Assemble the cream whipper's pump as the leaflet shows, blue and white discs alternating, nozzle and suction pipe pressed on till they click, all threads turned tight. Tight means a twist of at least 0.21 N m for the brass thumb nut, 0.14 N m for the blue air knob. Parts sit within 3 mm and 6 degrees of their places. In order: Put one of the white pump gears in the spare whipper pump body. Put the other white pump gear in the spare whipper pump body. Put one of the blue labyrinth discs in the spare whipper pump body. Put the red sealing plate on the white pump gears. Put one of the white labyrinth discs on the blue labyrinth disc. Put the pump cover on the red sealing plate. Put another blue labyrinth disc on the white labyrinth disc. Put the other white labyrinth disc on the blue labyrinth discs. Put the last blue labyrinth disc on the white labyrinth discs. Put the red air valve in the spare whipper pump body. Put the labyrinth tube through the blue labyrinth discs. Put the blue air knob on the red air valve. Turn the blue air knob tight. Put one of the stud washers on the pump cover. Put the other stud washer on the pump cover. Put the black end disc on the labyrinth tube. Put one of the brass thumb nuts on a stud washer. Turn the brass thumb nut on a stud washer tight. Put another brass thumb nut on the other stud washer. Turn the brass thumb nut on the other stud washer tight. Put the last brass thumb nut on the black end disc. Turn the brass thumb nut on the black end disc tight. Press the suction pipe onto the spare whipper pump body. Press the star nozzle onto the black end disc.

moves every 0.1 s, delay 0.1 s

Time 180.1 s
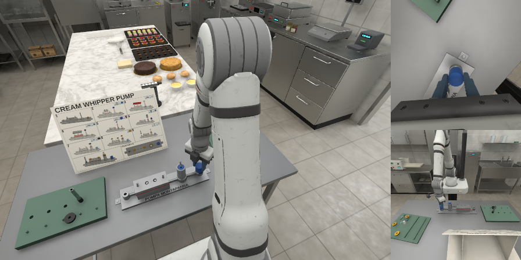C543 R508666369500600500570500429032e518527322

R500500500500542500500
R500500500500528500500
R500500500500521500500
R500500500500519500500
R500500500500518500500
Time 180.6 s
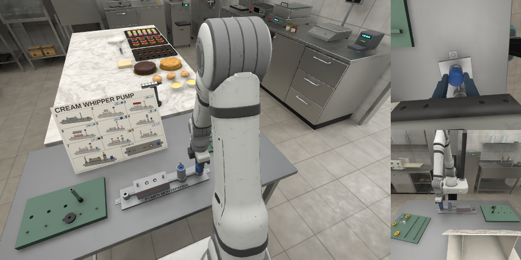C543 R508666369500600500522500403032e518527322

R500500500500521500500
R500500500500534500500
R500500500500548500500
R500500500500555500500
R500500500500556500500
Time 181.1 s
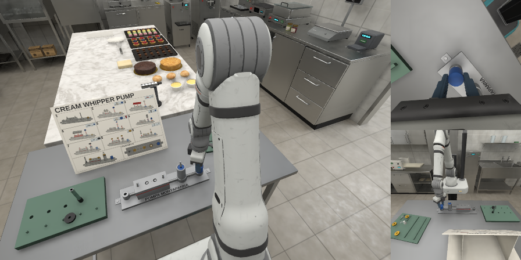C543 R508666369500600500456500410032e518527322

R500500500500557500500
R500500500500557500500
R500500500500557500500
R500500500500555500500
R500500500500542500500
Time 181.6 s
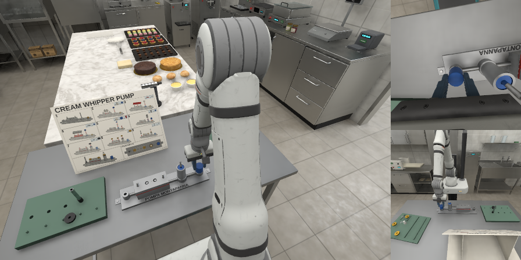C543 R508666369500600500401500489032e518527322

R500500500500528500500
R500500500500520500500
R500500500500519500500
R500500500500519500500
R500500500500521500500
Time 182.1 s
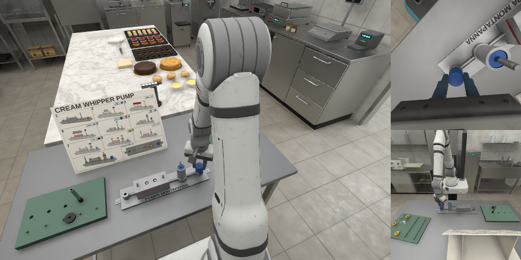C543 R508666369500600500405500531032e518527322

R500500500500534500500
R500500500500548500500
R500500500500555500500
R500500500500554500500
R500500500500542500500
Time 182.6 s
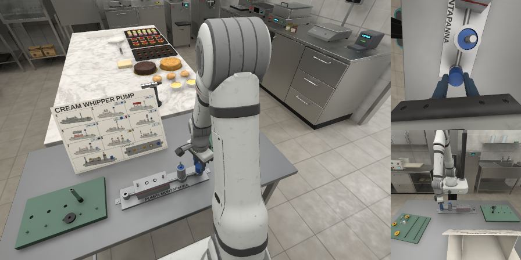C543 R508666369500600500456500590032e518527322

R500500500500528500500
R500500500500520500500
R500500500500519500500
R500500500500519500500
R500500500500521500500
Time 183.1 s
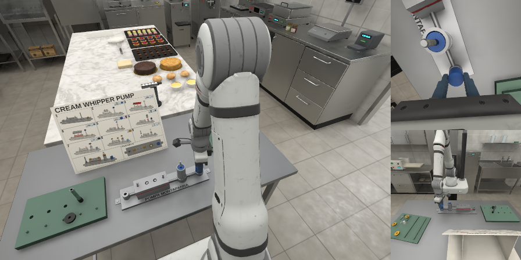C543 R508666369500600500497500600032e518527322

R500500500500534500500
R500500500500548500500
R500500500500555500500
R500500500500555500500
R500500500500546500500
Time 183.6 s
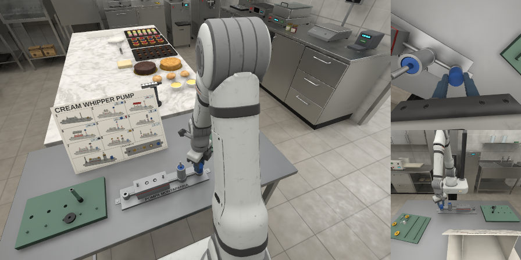C543 R508666369500600500570500571032e518527322

R500500500500534500510
R500500500500520500500
R500500500500507500500
R500500500500489500500
R500500500500473500500
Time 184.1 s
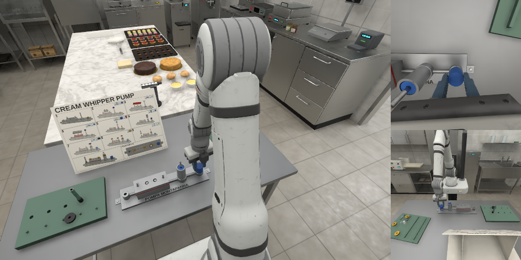C543 R508666369500600500586500550033e518527322

R500500500500458500500
R500500500500449500500
R500500500500444500500
R500500500500443500500
R500500500500443500500
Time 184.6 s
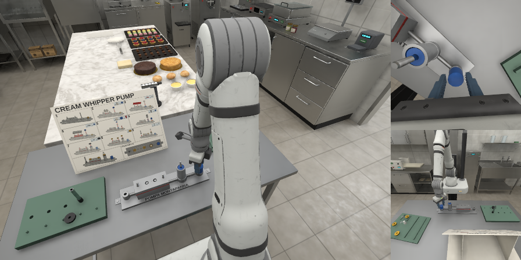C543 R508666369500600500516500599042e518527322

R500499500500443500500
R500499500500443500500
R500500500500443500500
R500500500500443500500
R500500500500443500500
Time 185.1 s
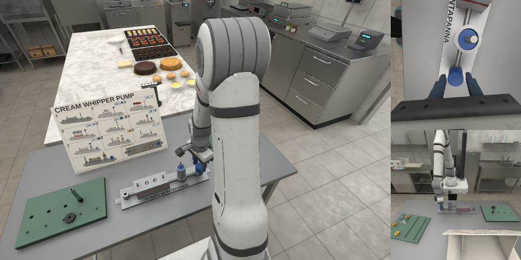C543 R508666370500600500424500565042e518527322

R500500500500443500500
R501500499500443500500
R500500500500444500500
R500499500500444500500
R500500500500443500500
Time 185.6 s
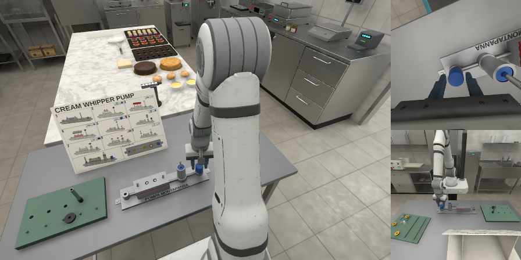C543 R508666370500600500405500470042e518527322

R500500500500443500500
R500500500500443499500
R500500500501443499500
R500500500500443500500
R500499500500443500500
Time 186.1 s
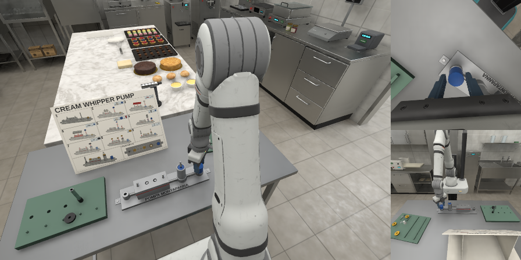C543 R508666370500600500477500403042e518527322

R500499500500443500500
R500500499500443500500
R500500499500443500500
R500500500500443500500
R500500500500443500500
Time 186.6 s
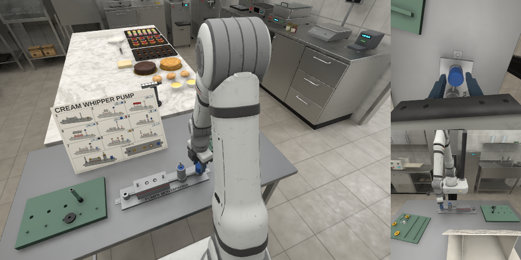C543 R508666369500600500571500429042e518527322

R500500500500445500500
R500500500500455500500
R500500500500467500485
R500500500500480500500
R500499500500490500500
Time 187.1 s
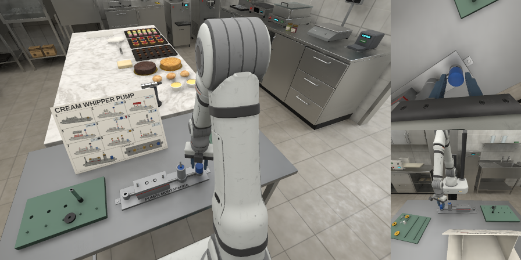C543 R508666369500600500600500493033e518527322

hold
hold
R500499500501500500492
hold
hold
